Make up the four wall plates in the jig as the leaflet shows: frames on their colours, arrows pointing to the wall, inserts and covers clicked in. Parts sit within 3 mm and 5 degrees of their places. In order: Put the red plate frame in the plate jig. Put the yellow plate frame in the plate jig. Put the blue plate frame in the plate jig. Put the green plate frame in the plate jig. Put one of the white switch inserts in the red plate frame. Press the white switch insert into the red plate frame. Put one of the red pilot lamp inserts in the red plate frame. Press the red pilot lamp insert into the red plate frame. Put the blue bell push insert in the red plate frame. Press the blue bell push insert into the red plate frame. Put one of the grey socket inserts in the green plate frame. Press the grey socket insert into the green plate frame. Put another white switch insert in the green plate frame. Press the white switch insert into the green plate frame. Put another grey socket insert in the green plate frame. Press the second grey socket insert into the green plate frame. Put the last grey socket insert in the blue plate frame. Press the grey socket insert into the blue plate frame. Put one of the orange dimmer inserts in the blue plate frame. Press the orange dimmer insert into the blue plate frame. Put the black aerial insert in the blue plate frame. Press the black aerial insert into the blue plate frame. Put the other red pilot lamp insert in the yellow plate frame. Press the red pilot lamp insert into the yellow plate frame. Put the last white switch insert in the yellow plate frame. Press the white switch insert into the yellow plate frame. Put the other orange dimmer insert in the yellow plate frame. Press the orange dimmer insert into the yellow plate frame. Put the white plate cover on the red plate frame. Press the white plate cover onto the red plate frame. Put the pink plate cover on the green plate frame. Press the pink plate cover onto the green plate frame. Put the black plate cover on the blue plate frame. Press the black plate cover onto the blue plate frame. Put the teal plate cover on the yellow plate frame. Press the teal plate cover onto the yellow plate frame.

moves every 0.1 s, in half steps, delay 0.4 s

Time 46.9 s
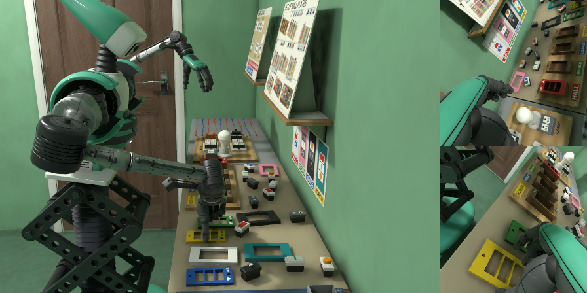C517 R491633488499600502494498600044t515506625i515587626m506544574r490540566l479539560e424557435 L473563657501600500426500567096t515512623i521394624m504394625r487393622l472396602e383551687

R500500500
hold
hold
hold
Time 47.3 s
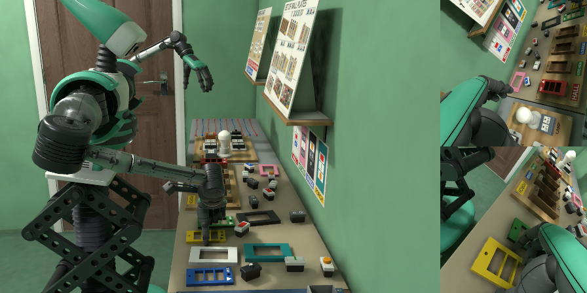C517 R491635488499600502494498600044t515506625i515587626m506544574r490540566l479539560e425557435 L473563657501600500426500567096t515512623i521394624m504394625r487393622l472396602e383551687

hold
hold
Ri500501500
Rt499504500i500497500
